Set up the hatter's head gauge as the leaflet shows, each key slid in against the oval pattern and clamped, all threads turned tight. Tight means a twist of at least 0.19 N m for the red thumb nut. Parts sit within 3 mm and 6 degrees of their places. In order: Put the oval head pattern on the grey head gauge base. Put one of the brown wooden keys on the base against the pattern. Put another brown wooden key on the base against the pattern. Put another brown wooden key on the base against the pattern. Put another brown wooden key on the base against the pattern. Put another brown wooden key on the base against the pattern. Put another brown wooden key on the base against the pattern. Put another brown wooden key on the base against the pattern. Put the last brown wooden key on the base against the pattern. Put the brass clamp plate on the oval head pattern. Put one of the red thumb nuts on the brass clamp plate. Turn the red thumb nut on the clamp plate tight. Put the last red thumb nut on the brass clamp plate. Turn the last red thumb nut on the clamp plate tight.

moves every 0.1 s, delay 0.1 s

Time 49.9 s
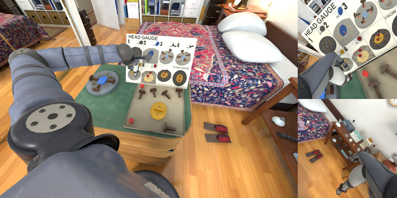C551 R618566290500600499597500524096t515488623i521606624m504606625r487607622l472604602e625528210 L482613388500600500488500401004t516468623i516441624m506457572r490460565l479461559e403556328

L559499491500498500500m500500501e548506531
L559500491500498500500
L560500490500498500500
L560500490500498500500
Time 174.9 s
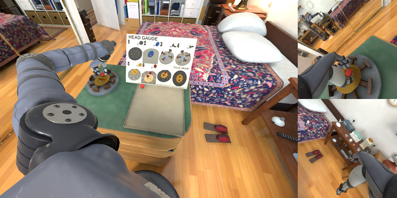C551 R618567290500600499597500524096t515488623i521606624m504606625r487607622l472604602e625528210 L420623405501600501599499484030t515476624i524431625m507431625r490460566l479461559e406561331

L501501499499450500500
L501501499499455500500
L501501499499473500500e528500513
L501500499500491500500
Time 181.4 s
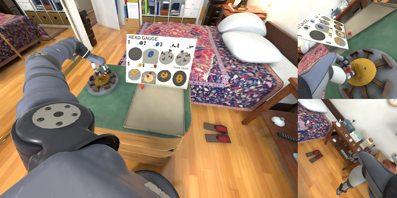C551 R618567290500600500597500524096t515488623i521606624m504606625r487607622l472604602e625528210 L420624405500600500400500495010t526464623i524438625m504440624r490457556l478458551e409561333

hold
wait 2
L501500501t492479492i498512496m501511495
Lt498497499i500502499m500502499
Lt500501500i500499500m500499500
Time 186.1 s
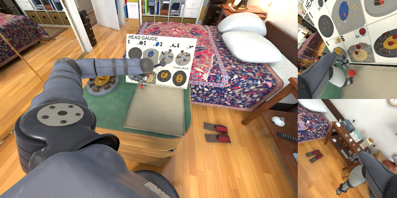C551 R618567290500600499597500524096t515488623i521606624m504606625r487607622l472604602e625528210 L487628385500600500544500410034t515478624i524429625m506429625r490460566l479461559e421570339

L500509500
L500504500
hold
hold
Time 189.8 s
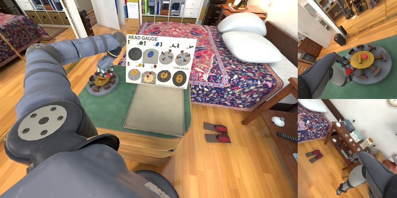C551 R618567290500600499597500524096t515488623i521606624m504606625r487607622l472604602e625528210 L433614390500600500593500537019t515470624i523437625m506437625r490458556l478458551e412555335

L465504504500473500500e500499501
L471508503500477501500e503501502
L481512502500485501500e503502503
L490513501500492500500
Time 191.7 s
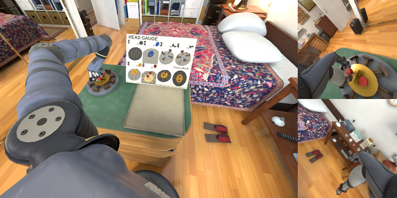C551 R618567290500600499597500524096t515488623i521606624m504606625r487607622l472604602e624528210 L417621392500600500569500573019t515470624i523437625m506437625r490458556l478458551e413555337

L500504500
L500503500
L500502500
hold
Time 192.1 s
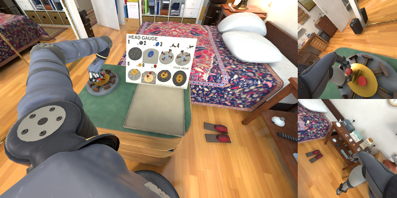C551 R618567290500600499597500524096t515488623i521606624m504606625r487607622l472604602e624528210 L417623392500600500569500573019t515470624i523437625m506437625r490458556l478458551e414555337

hold
L500500500500507500500t500487496i500505499m500508497r500499499
L500499500500516500500t500486496i500506499
L500499500500531500500
L500500500501545500500
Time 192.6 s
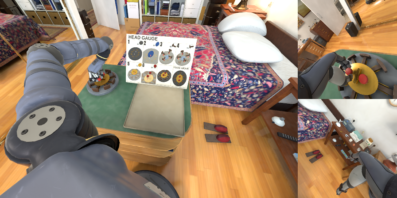C551 R618567290500600499597500524096t515488623i521606624m504606625r487607622l472604602e624528210 L417623392500600499580500560018t515470624i524437625m506437625r490457556l478458551e412555336

L500500500501551500500
L500500500500552500500
L500500500500552500500
L500500500500552499500
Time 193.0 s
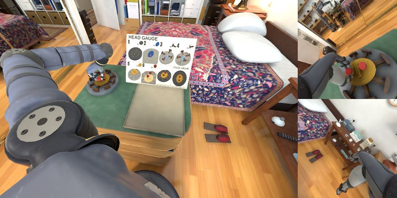C551 R618567290500600499597500524096t515488623i521606624m504606625r487607622l472604602e624528210 L418623392500600500599500487018t515470624i524438625m506437625r490457556l478458551e400555326

L500500500500552499500e471501461
L500500500500552500500
Re501501500 L500500500500552500500e477501461
L500500500500552499500
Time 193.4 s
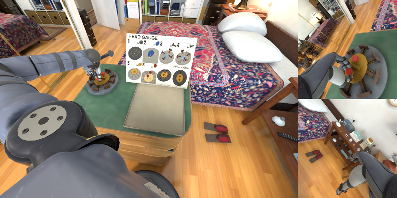C551 R618566290500600499597500524096t515488623i521606624m504606625r487607622l472604602e624528210 L418622392499600499560500420018t515470624i524438625m506437625r490457556l478458551e388554310

L500500500500546499500
Re500500500 L500500499500540499500e494483487
L500500499500537499500e499476495
L500500500500533499500
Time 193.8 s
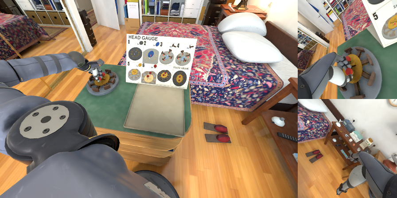C551 R618567290500600499597500524096t515488623i521606624m504606625r487607622l472604602e625529210 L418623391500600499497499400018t515470624i524438625m506437625r490457556l478458551e383551299

L500500500500529499500
L500500500500528499500t502486496
L500500500500529500500
L500500500500532500500
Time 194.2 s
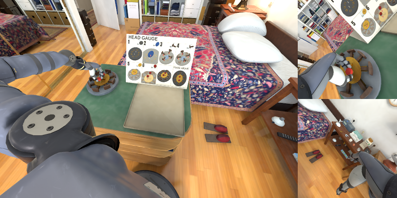C551 R618567290500600499597500524096t515488623i521606624m504606625r487607622l472604602e625528210 L417623391500600500454500411018t516470624i524438625m506437625r490457556l478458551e383548299

L501500500500534500500
L501500500500538500500
L500500500500545500500
L500500500500551500500
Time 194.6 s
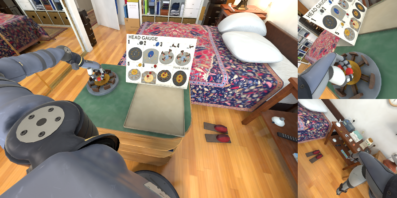C551 R618567290500600499597500524096t515488623i521606624m504606625r487607622l472604602e625528210 L417623392500600500415500448018t517470624i524437625m506438625r490457556l478458551e386554305

L501500500500553500500
L500500499500553500500t499486496
L500500499500553500500
L501499499500543501500
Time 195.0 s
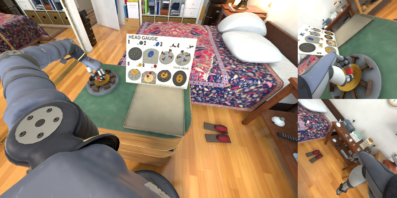C551 R618567290500600499597500524096t515488623i521606624m504606625r487607622l472604602e625528210 L417623391501600501403501524018t517470624i524437625m506438625r490457556l478458551e399555324

L501499499499522501500
hold
hold
hold
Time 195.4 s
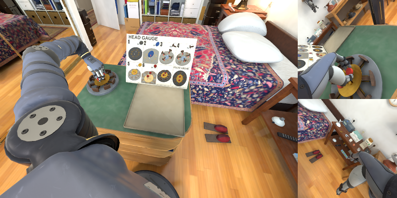C551 R618567290500600499597500524096t515488623i521606624m504606625r487607622l472604602e625528210 L418623391501600500414501551018t517470624i524438625m506438625r490457556l478458551e410556333

Lt499492498i499503499m500504499
L500499500500498501500t500499500i500501500m500501500
L500498500500494500500t500501500i500498500m500499500
L500498499500487500500t500502500i500497500m500497500
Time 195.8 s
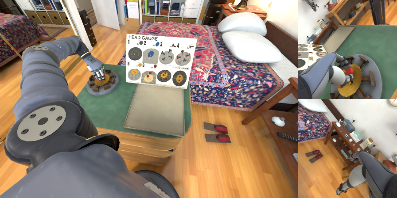C551 R618567290500600499597500524096t515488623i521606624m504606625r487607622l472604602e625528210 L418623392500600500413500549020t517472625i525437625m506437626r490457556l478458551e409556334

L499499499500470500500t500503500i500496500m500496500
L499500500501455501500t500504500i500495500m500494500r500501502l500501501
L499499499501449500500t499504500r500502504l501502503
L500499499501447499500t499501500l501502506e463502450
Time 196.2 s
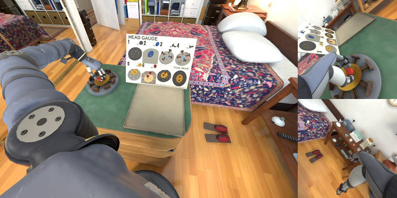C551 R618567290500600499597500524096t515488623i521606624m504606625r487607622l472604602e625528210 L418623392499600500400499501029t516476625i524432625m506432626r490458557l478459552e398555323

L500499499500448500500i499499500r500501506
L500500500500451500500
L500500500501458500500r500500504l500500502e485492472
L500499500501465500500r500500502l500500502
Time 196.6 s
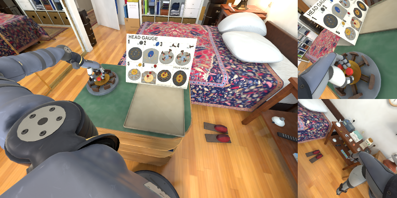C551 R618566290500600499597500524096t515488623i521606624m504606625r487607622l472604602e625528210 L417623391499600499426499433031t516476625i524431625m506431626r490460563l479460557e385554305

L500500500501468500500r500500502
L500500500501469500500r500500502
L501500500500471500500l500501501
L501500499500471500500e500496499
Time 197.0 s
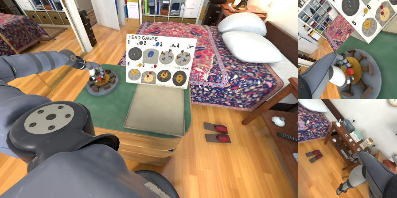C551 R618567290500600499597500524096t515488623i521606624m504606625r487607622l472604602e625528210 L417623391500600500465500406031t516476625i523431625m506430626r490460566l479460559e383548299

L501500500500471500500e498511498
L500500500500466500500e498520500
L499500501500459500500
L499499501501453501500
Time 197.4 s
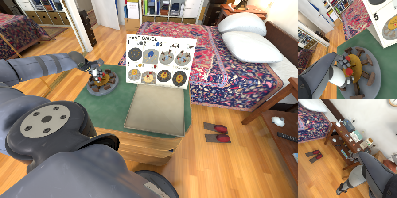C551 R618567290500600499597500524096t515488623i521606624m504606625r487607622l472604602e625528210 L418623391501600499513499401031t516476625i523431625m506430626r490460566l478461560e383551299

L500499501500450501500
L500500501500448501500
L500501500500447501500
L500501499499447500500
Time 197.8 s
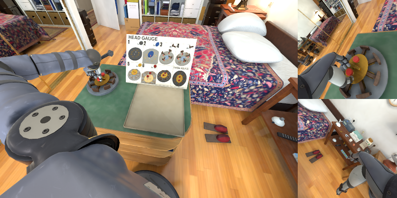C551 R618567290500600499597500524096t515488623i521606624m504606625r487607622l472604602e625529210 L417623392501600501578500437031t516476625i523431625m506430626r490460566l478461560e389553310

L500501499498447500500
L501500499498447501500
L501501499499447501500
Re500500499 L501501499499447500500e532502528
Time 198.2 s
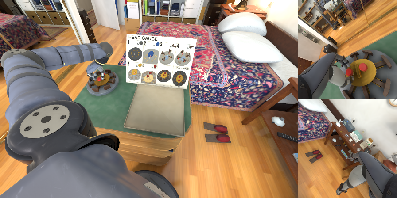C551 R618567290500600499597500524096t515488623i521606624m504606625r487607622l472604602e625529210 L417623392500600501599500511031t516476625i523431625m506430626r490460566l478461560e401555326

L500500500499447500500
L500498501500457500500
L501500499499478500500
hold
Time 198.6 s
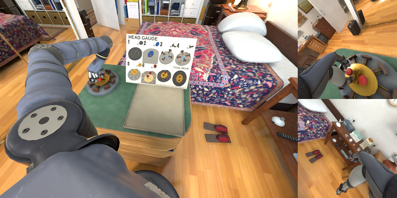C551 R618567290500600499597500524096t515488623i521606624m504606625r487607622l472604602e625528210 L417622392500600500570500572031t516476625i523431625m506430626r490460566l478461560e412556336

L500500499
hold
hold
L500501500500501500500t499495500i500503500m500504500
L499501500500502500500t499494500i500505500m500506500
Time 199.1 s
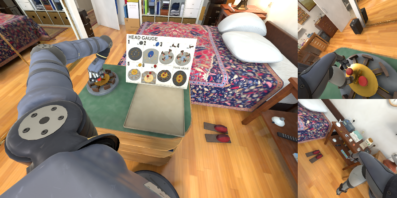C551 R618567290500600499597500524096t515488623i521606624m504606625r487607622l472604602e625528210 L418622391500600500569500573031t516476625i523431625m506430626r490460566l478461560e414556337

L499501500500502500500t500494500m500506500
L500501500500502500500t500494500i500505500m500506500
L500501499500504500500t500500499i500505500m500501499
L500501499500506500500t500498499i500501500m500502499
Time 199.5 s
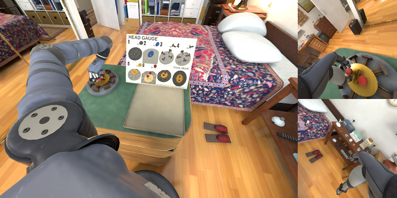C551 R618567290500600499597500524096t515488623i521606624m504606625r487607622l472604602e625528210 L417623392500600500571500571021t515471625i524435625m506436626r490460566l478461560e413556337

L500501500500509500500t500491498i500502499m500504498r500500499l501500499
L500500500500515500500t500485496i499503498m500506498r500500497l501500497
L500500500500530500500t500487497i499504499
L500500500500544500500r500500497l501500497
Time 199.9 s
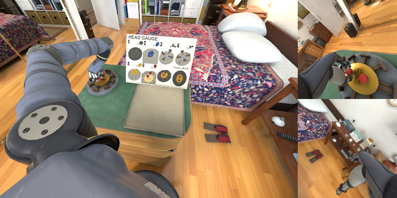C551 R618567290500600499597500524096t515488623i521606624m504606625r487607622l472604602e625528210 L418623391500600500581500559019t516470625i524436625m507437625r490460565l479461559e411556335

L499500500500550499500i500505499r500500497l501499497
L499500500500551499500t500487496i499506498m499507497
L500500500501551500500t500485495r500500497l500500498
L500501500501552500500t500484495i499506498m500507497r500500497l500500498e471498464
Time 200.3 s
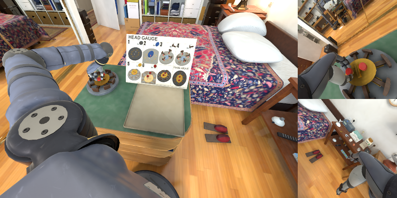C551 R618567290500600499597500524096t515488623i521606624m504606625r487607622l472604602e625528210 L417623392500600499600500492018t516470625i524437625m506437625r490460561l480460555e399555325

L499500500500552500500l500500498
Re501501500 L499500500500551499500m500507498r500499497l500499498e475500461
L500501500500551499500
L500500500500551499500
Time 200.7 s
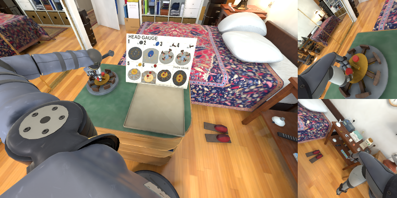C551 R618566290500600499597500524096t515488623i521606624m504606625r487607622l472604602e625528210 L418623392500600499565500424018t516470624i524437625m507437625r490460558l479460552e388553309

L499500500500545499500r499499499l500499499
L499501500500539499500e496484488
L500501500500535499500e500477497
L500500500500531499500t499485496m500508497r500498499l500499500
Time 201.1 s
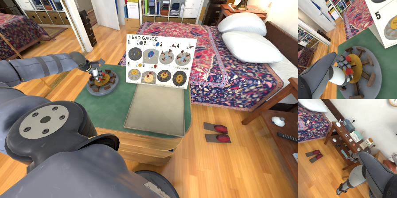C551 R618567290500600499597500524096t515488623i521606624m504606625r487607622l472604602e625529210 L418623391499600499501499400018t516469624i524437625m506437625r490458556l478459551e383550299

L500500500500529499500
L499500501500528499500
L499500501500529500500t500486496m500507497
L500501500500532500500t500485495m500508497
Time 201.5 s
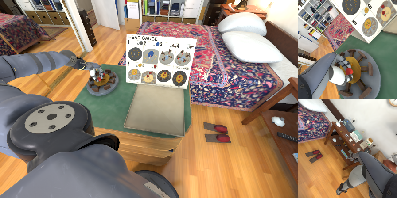C551 R618567290500600499597500524096t515488623i521606624m504606625r487607622l472604602e625529210 L417623391500600499458499409018t515470625i524437625m506437625r490457556l478458551e383548300

L500501500500534500500
L500500500500539500500
L501500500500546500500
L501500500500550499500
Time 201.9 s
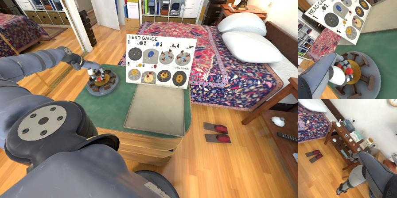C551 R618567290500600499597500524096t515488623i521606624m504606625r487607622l472604602e625529210 L417623391499600499418499442018t515470624i524437625m507437625r490457556l478458551e386554305

L500500500500552499500
L500500500500552500500
L501500500500552501500
L501499500500542501500
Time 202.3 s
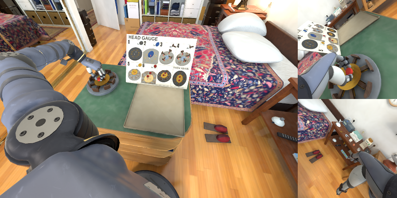C551 R618567290500600499597500524096t515488623i521606624m504606625r487607622l472604602e625529210 L417623391501600500401501515018t515470624i524437625m507437625r490457556l478458551e399555324

L501499500499522500500
hold
L501499499500501501500
Lt498487497i499505499m499506498
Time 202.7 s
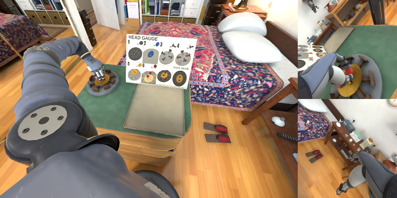C551 R618567290500600499597500524096t515488623i521606624m504606625r487607622l472604602e625529210 L417623391501600500414501551018t516470624i524437625m507437625r490457556l478458551e410556334

Lt498488497i499504499m500505498
Lt499493498i500502499m500503499
L500500500500499500500t500499500i500500499m501500500
L500499500500496500500t500501500i500499500m500499500
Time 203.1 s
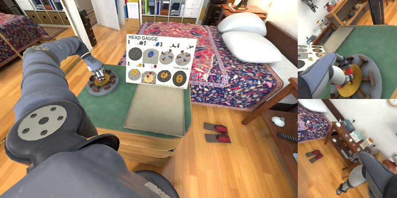C551 R618567290500600499597500524096t515488623i521606624m504606625r487607622l472604602e625529210 L418623391500600500414500552019t515471625i524437625m507437625r490457556l478458551e409556334

L500498500500491501500t500502500i500497500m500497500
L500499500500481501500t500503499i500496500m500496499
L500500500500464500500t500504499i500495500m500494500r500501502l500501501
L499500499500452500500m500496500r500502504l501502503
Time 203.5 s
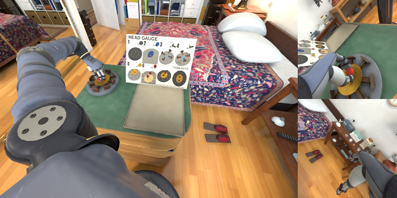C551 R618567290500600499597500524096t515488623i521606624m504606625r487607622l472604602e625529210 L418623392499600500407500538025t515474625i524434625m507434625r490457556l478458551e405556330

L498499498500448500500r500504505l501502506e459500450
L500499499501448500500r500501506l500500504
L501499500501449500500r500500504l500501502
L500500500501453500500r500499503l500500502e480492465
